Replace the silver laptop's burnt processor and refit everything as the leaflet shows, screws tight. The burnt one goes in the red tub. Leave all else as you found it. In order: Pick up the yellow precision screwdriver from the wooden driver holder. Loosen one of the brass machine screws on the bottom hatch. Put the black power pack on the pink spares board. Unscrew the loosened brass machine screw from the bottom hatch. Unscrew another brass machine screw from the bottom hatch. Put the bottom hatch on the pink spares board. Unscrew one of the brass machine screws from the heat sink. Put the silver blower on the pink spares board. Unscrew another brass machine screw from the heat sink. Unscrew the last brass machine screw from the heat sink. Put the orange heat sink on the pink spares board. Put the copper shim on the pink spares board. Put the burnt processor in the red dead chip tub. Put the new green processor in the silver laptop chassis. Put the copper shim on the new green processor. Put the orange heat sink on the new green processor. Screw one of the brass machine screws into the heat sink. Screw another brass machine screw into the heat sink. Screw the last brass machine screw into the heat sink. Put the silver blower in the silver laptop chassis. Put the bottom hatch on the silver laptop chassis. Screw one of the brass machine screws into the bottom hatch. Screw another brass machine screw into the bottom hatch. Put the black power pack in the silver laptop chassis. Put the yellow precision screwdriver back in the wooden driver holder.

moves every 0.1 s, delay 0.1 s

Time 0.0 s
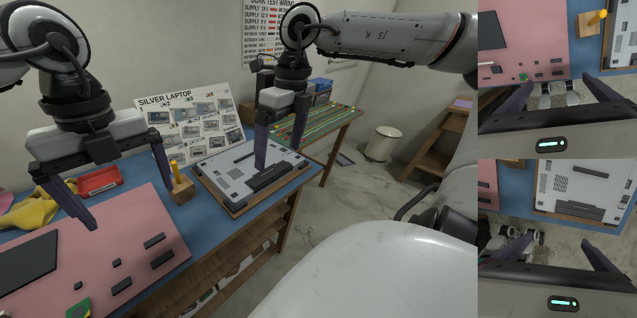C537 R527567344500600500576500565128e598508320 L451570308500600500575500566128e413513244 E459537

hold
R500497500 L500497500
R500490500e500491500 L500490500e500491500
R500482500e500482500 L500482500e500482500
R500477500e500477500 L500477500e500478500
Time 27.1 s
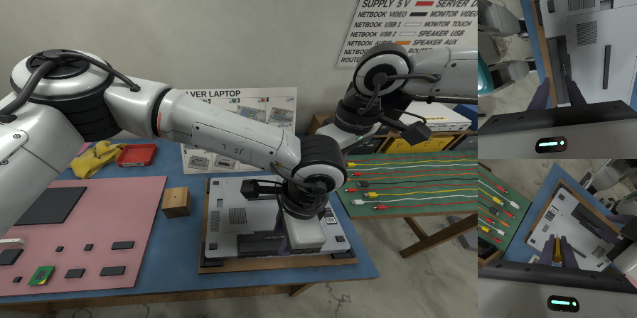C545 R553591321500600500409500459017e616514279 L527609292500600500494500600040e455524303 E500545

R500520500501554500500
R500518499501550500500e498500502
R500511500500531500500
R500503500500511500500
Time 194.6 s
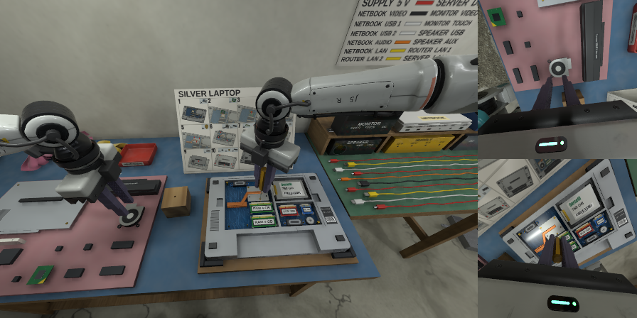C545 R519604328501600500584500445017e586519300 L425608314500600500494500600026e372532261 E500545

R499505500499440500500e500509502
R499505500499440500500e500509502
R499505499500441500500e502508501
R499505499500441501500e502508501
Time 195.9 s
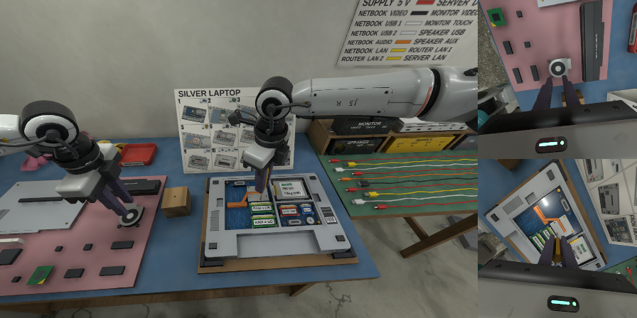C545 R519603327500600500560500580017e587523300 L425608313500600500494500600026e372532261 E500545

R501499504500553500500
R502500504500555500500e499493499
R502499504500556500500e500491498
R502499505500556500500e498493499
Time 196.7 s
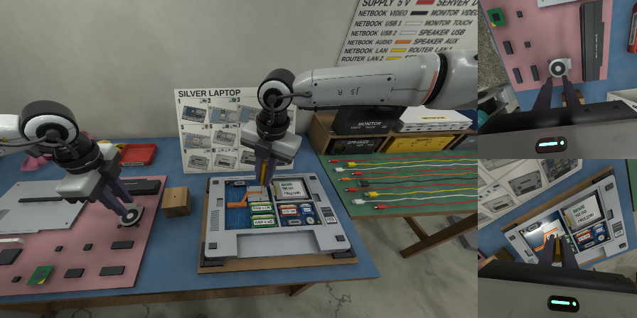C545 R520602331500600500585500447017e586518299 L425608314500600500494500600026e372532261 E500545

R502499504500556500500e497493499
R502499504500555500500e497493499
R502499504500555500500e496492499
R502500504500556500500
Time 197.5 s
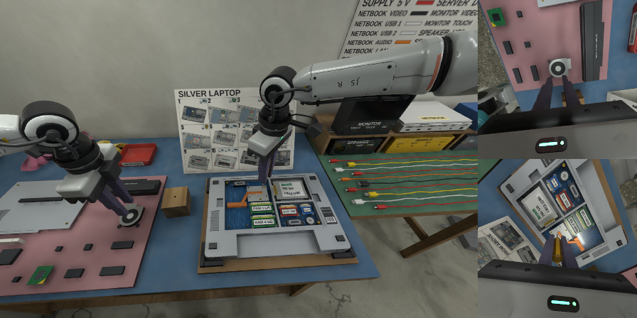C545 R521602334500600500430500428017e583512298 L425608314500600500494500600026e372532261 E500545

R501500503500556500500
R501499504500555500500
R501500504500555500500
R502500504501555500500
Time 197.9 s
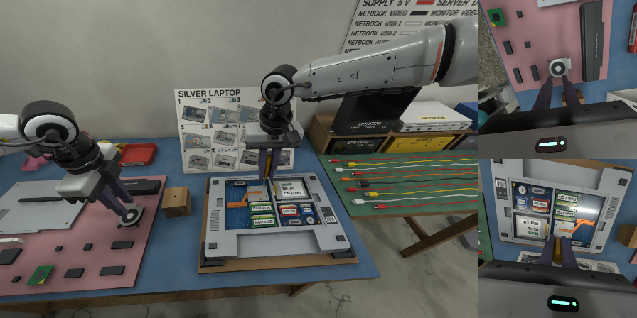C545 R522601336500600500400500504017e581508297 L425608314500600500494500600026e372532261 E500545

R502500503500556500500e491488497
R501500503500556500500e493492498
R501500503500555499500e496498500
R502500503500555500500
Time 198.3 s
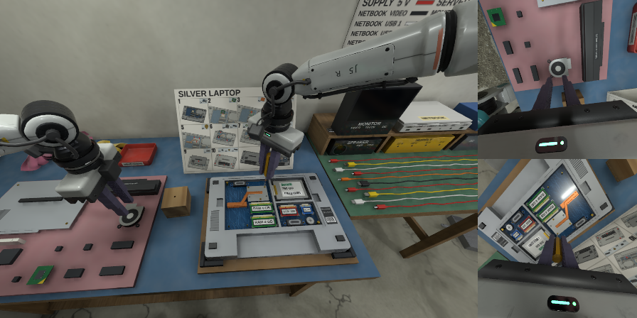C545 R523601338500600500437500578017e578504296 L425608314500600500494500600026e372532261 E500545

R502500503500556500500
R501499503500552500500
R500500502500532500500
R500500501500511500500
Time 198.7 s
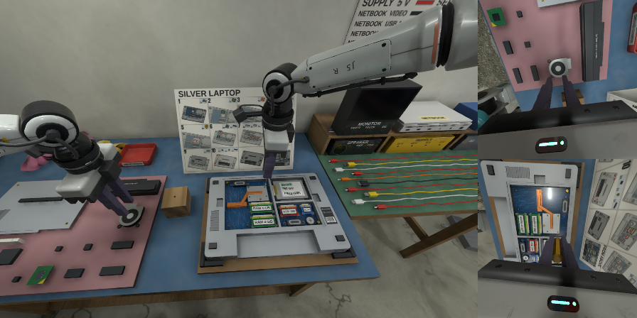C545 R523601339500600500514500599017e576502296 L425608314500600500494500600026e372532261 E500545

hold
hold
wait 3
R500504500
R500508499
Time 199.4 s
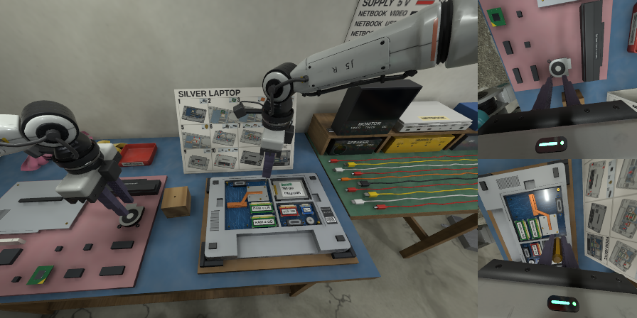C545 R523601339500600500523500597017e575501295 L425608314500600500495500600026e372532261 E500545

R500507500
R500505500
R500504500
R500503500500497500500
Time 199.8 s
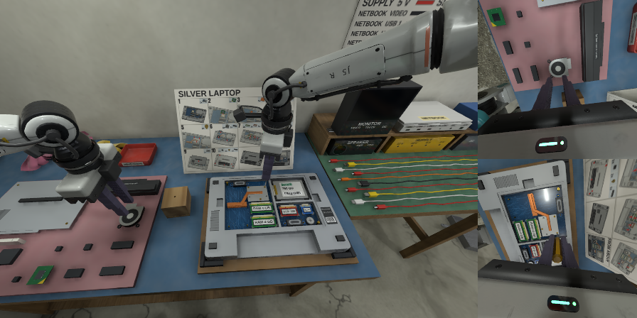C545 R523604339500600500523500597017e575502296 L425608314500600500494500600026e372532261 E500545

R500504499500476500500
R500506499500454500500e513518506
R500506499499444500500e515522506
R501506499499442501500e512518505
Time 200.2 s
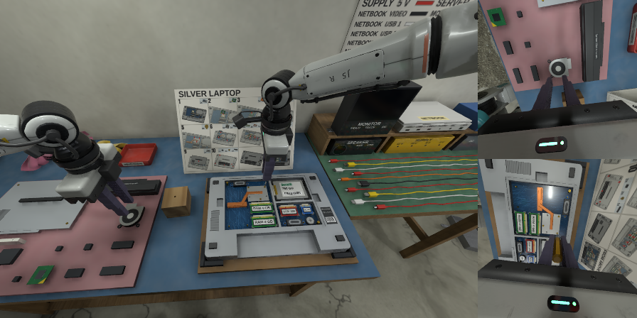C545 R523605339501600501489499599017e577506297 L425608314500600500494500600026e372532261 E500545

R501506499499442501500
R501506499500442500500
R501506499500442500500
R501506500499442500500
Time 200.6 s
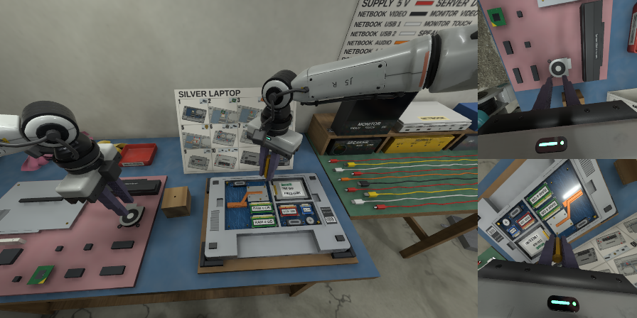C545 R523605339500600500417500556017e581511299 L425608314500600500494500600026e372532261 E500545

R501506500499442500500
R501506500500442501500
R502506500500442501500
R501506500499442500500e504509501
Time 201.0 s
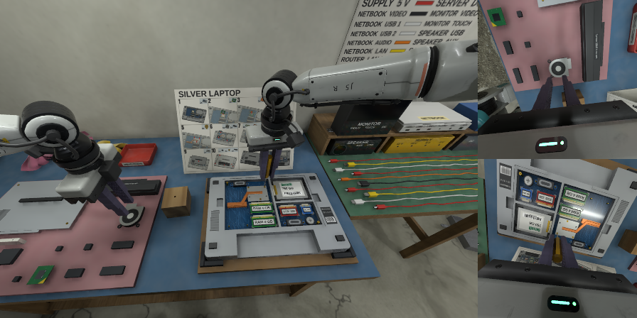C545 R523605339500600500404500473017e584516300 L425608314500600500494500600026e372532261 E500545

R501506501499442500500e502507501
R501506501500442500500
R501506501500442500500
R500506501500441500500
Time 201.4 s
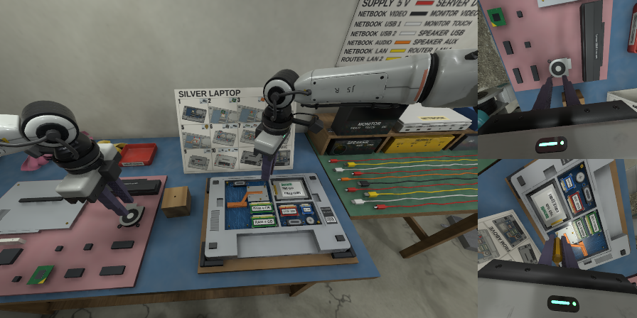C545 R524605339500600500459500409017e585519300 L425608314500600500494500600026e372532261 E500545

R500506501500441500500
R500506501500442501500
R500506501499442501500e501506501
R500506501500442500500
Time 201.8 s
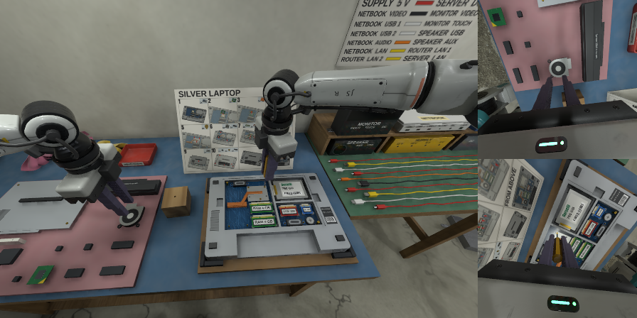C545 R524604339500600500543500410017e586522300 L425608314500600500494500600026e372532261 E500545

R499506500500442500500
R499506500500442500500
R499506500500442500500
R499506500500442500500
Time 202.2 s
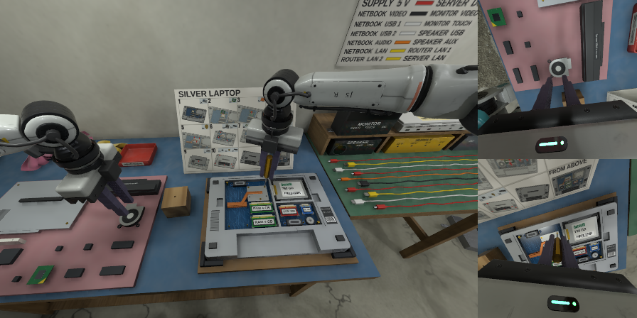C545 R524604339500600500597500475017e586524301 L425608314500600500494500600026e372532261 E500545

R499506500499442500500e500507501
R500506500499446500500e501504500
R500506500500466501500
R500506499500487501500
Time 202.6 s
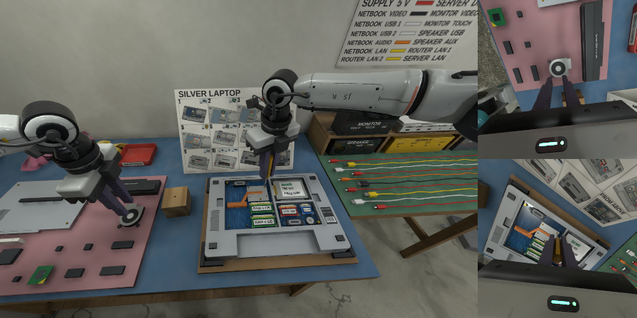C545 R523604339500600500583500556017e587526301 L425608314500600500494500600026e372532261 E500545

hold
hold
R500500500
R500495500500504500500
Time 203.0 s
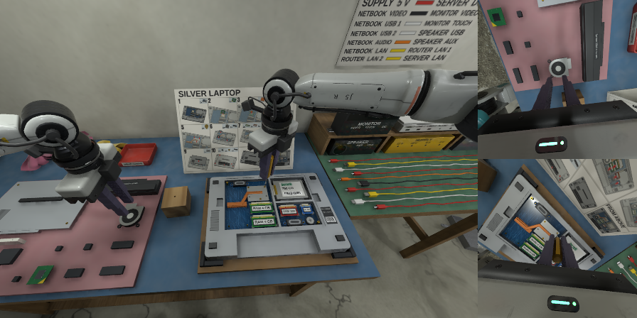C545 R523604339500600500576500565017e587526301 L425608314500600500494500600026e372532261 E500545

R501494500500524500500
R501497500500546500500
R501499501500555500500
R500500501500557500500e497493500
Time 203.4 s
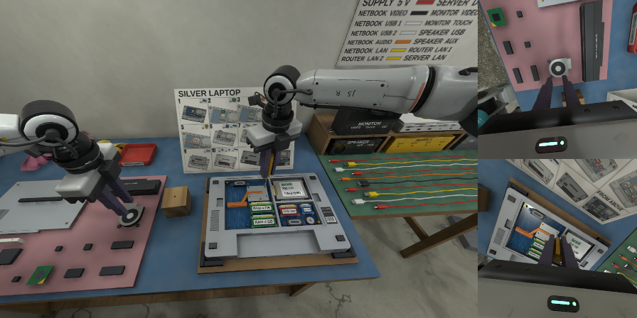C545 R524603339500600500594500534017e587525300 L425608314500600500494500600026e372532261 E500545

R500500500500557500500
R501500499500557500500
R500500499500557501500
R500500499500557501500e499493499
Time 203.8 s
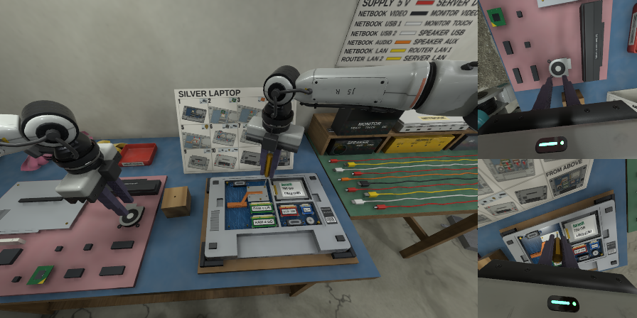C545 R524603339500600500587500451017e587523300 L425608314500600500494500600026e372532261 E500545

R501500499500557500500
R500499500500557500500
R500500499500558500500
R500500499500558500500e497491499
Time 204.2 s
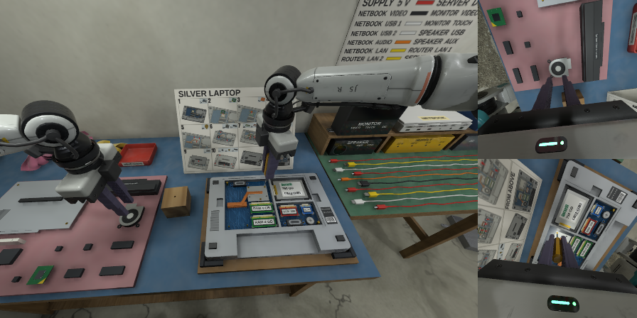C545 R524603339500600500519500402017e586520300 L425608314500600500494500600026e372532261 E500545

R500500499500557500500
R499500500500557500500
R500501500500557500500
R500499500500557500500e495489498
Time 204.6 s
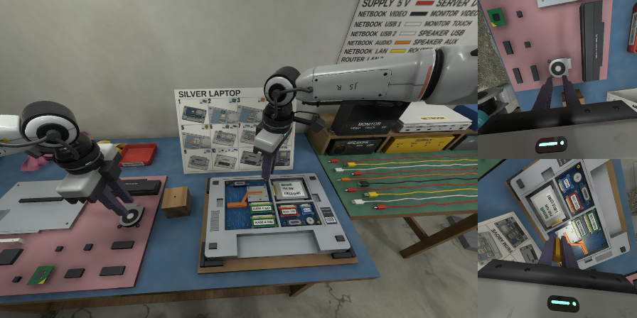C545 R524603339500600500437500422017e585517299 L425608314500600500494500600026e372532261 E500545

R499499499500558500500
R499500500500558500500
R500501500500557500500
R500500501500557500500
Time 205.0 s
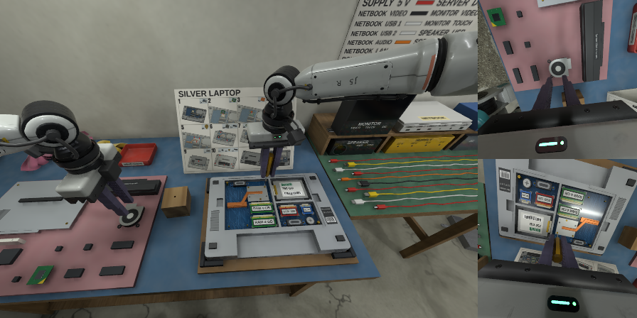C545 R524603339500600500400500498017e583513299 L425608314500600500495500600026e372532261 E500545

R499499500500557499500
R499499500500557499500e490487497
R499500500500558500500
R500500500500558500500
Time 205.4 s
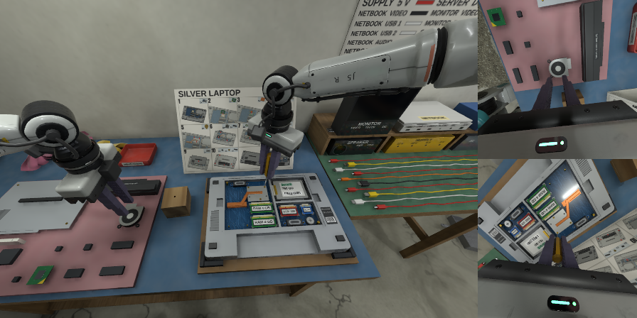C545 R523603339500600500434500575017e580508298 L425608314500600500494500600026e372532261 E500545

R500501500500557500500
R500502501500553500500
R500504500500533500500
R500505501500508500500
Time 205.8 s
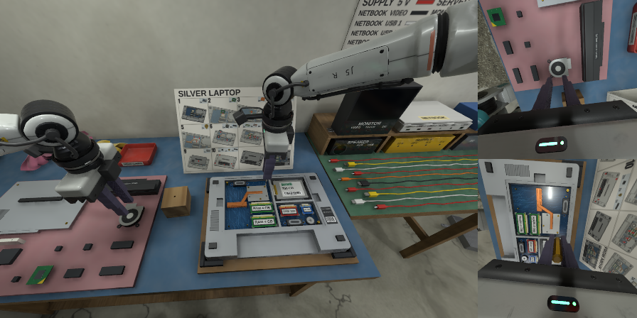C545 R523603339500600500513500599017e576504296 L425608314500600500494500600026e372532261 E500545

R500505500500478500500
R500504499500454500500
R500505499500444500500
R500505499499442500500e508511503
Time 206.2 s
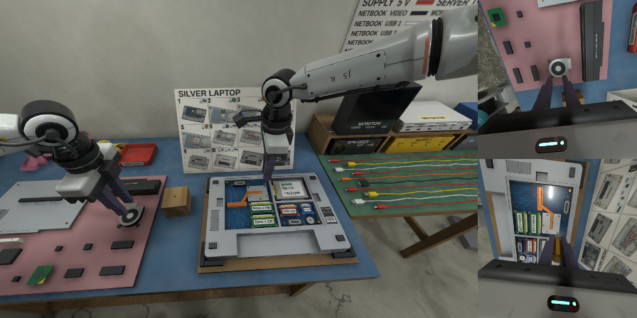C545 R523604339500600500488500599017e577506297 L425608314500600500494500600026e372532261 E500545

R501505499499441501500e508511503
R501505499499441501500
R501505499500442500500
R501505499500442500500
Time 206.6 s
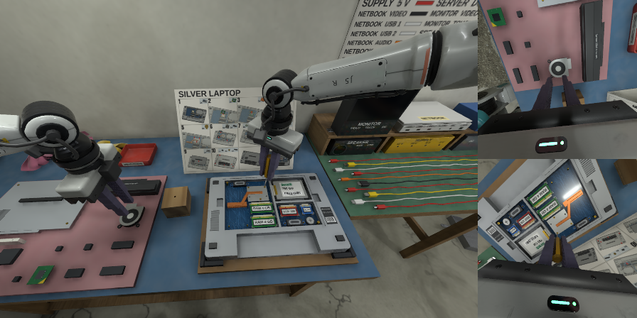C545 R523604339500600500417500555017e581510298 L425608314500600500494500600026e372532261 E500545

R501505499499441500500
R501505500499441500500
R502505500499442501500
R502505500499442501500e506509501
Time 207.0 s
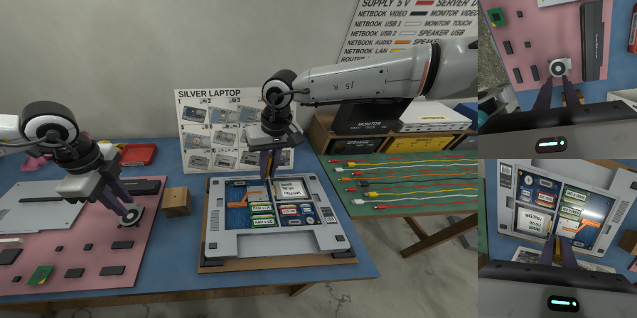C545 R523604339501600500404501472017e583515299 L425608314500600500494500600026e372532261 E500545

R501505500500441500500
R501505500500441499500
R501505500499442500500
R501505501499442500500
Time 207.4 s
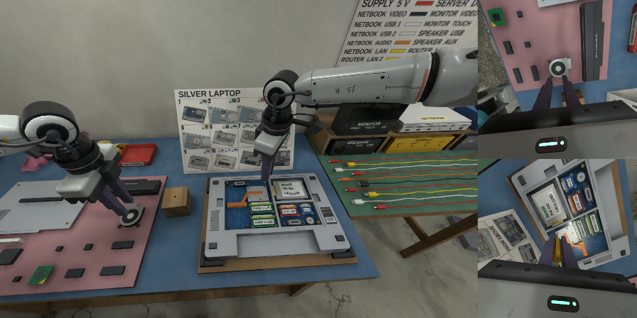C545 R524605339500600501459501409017e585518300 L425608314500600500494500600026e372532261 E500545

R501505500500442500500
R501505501500442500500e501506501
R501505501499441500500
R501505501500441500500
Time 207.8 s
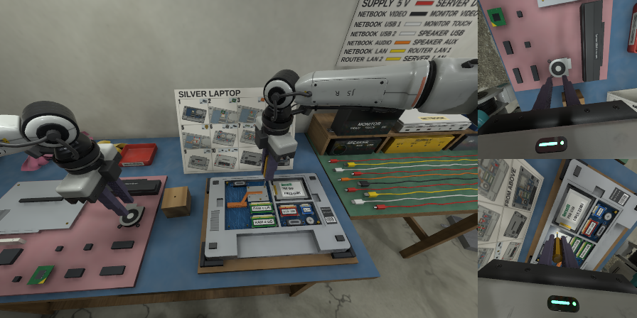C545 R524604339500600500543500410017e586521300 L425608314500600500494500600026e372532261 E500545

R500505500500442500500
R500505501500442500500
R500505501500441500500e500505501
R500505500500441500500
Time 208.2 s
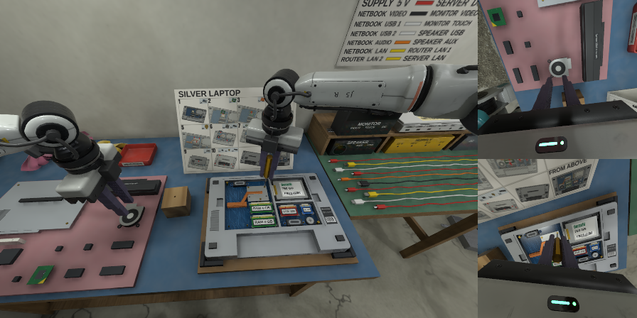C545 R523604339500600500597500475017e586524301 L425608314500600500495500600026e372532261 E500545

R500505500500442500500
R500505500500446500500
R500505500500466500500
R500505500500487500500
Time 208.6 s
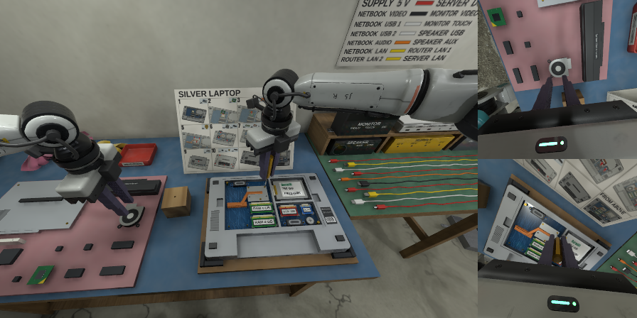C545 R523604339500600500588500548017e587526301 L425608314500600500494500600026e372532261 E500545

hold
hold
R500500500
R501495500500503500500
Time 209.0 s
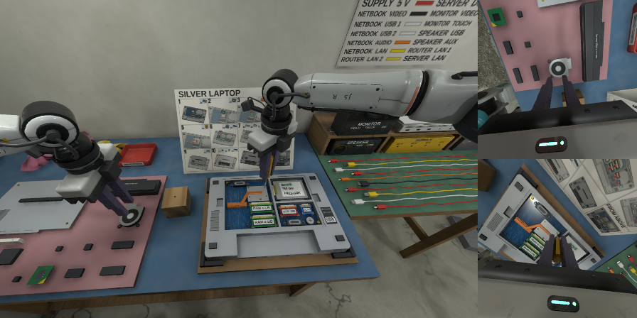C545 R523604339500600500577500564017e587526301 L425608314500600500494500600026e372532261 E500545

R501494500500524500500
R501497500500546500500e499492499
R501499501500555500500
R500499500500557500500
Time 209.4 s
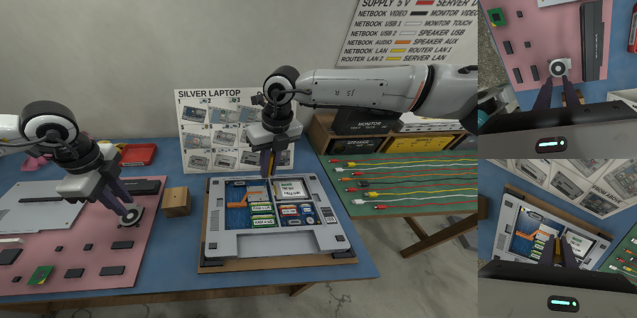C545 R524603339500600500594500534017e587524300 L425608314500600500494500600026e372532261 E500545

R501500500500557500500
R500500500500557500500
R500500500500557500500e498492499
R500500499500557500500
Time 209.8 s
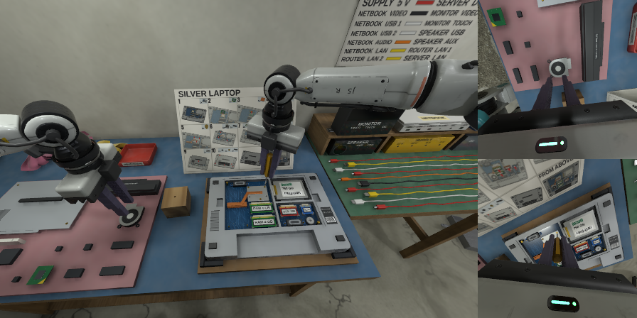C545 R524603339500600499581500441017e586523300 L425608314500600500494500600026e372532261 E500545

R501500499501557500500
R501500499501558500500
R500500499500558500500
R500500500500557500500e496491499
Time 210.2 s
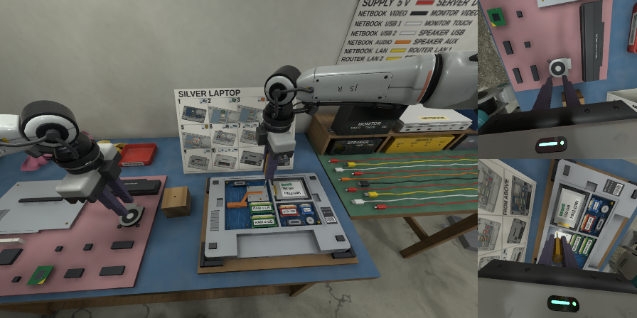C545 R524603339500600500507500400017e586519300 L425608314500600500494500600026e372532261 E500545

R500500500500557500500
R500500499500557500500
R499500499500557500500
R499500500500557500500e495489498
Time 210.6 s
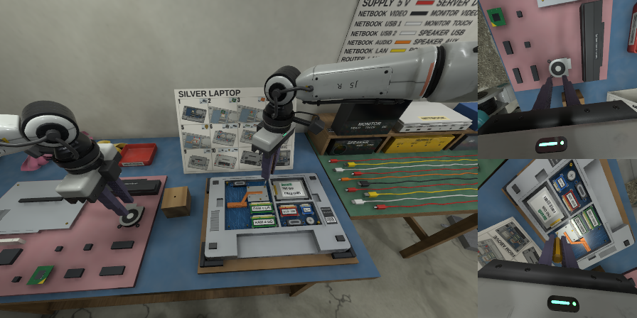C545 R524603339500600500429500430017e585516299 L425608314500600500494500600026e372532261 E500545

R499500500500558500500
R499499500501558500500
R500500500500557500500
R500500500500557500500
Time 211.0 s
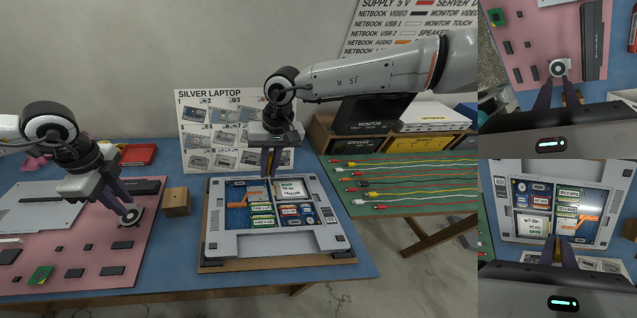C545 R524603339500600500400500509017e583512298 L425608314500600500494500600026e372532261 E500545

R499500500500557500500
R499499500500557499500e490487497
R500500501500558499500
R500500501500558500500e495495499
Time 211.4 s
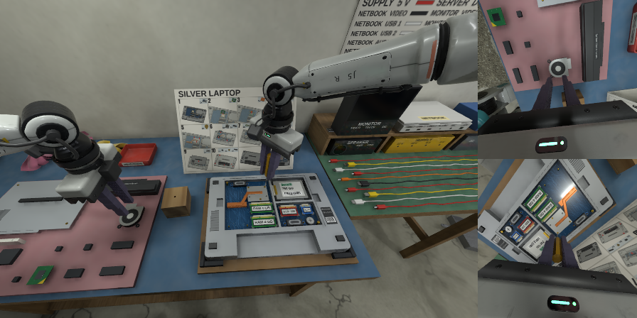C545 R523603339500600500443500582017e580507297 L425608314500600500494500600026e372532261 E500545

R500501500500557500500
R500502500500553500500
R500503501500533500500
R499505500500508500500
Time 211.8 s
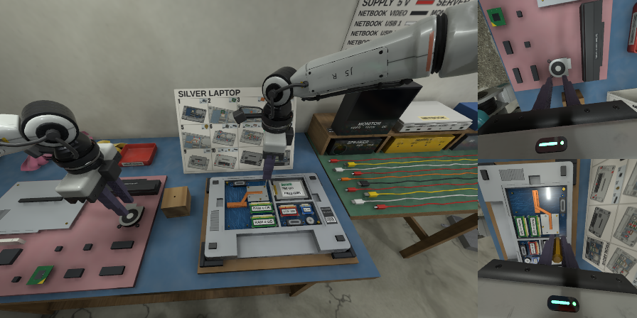C545 R523603339500600500519500598017e577504297 L425608314500600500494500600026e372532261 E500545

R500505500500478500500
R500504499500454500500
R501505499500444501500
R501505499499442501500
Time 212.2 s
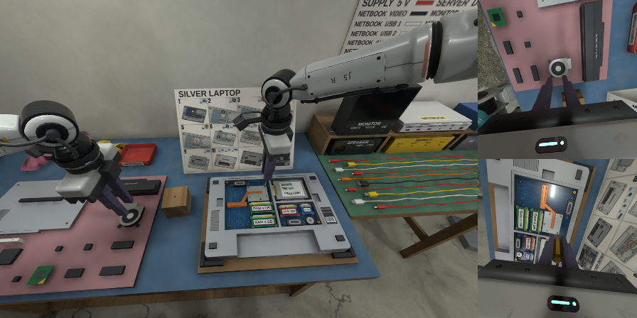C545 R523604339501600500478500598017e578506298 L425608314500600500495500600026e372532261 E500545

R501505499499442500500
R500505499500441500500
R501505499500441500500
R501505499499442500500
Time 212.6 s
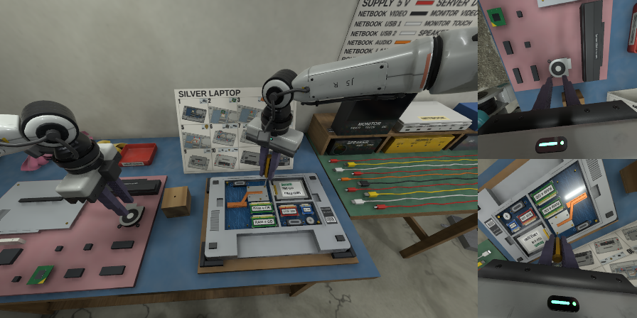C545 R523604339500600501417500555017e582512299 L425608314500600500494500600026e372532261 E500545

R501505499499442500500
R501505499499441500500e505511502
R502505499499441500500e505509501
R502505499499442500500e504508501
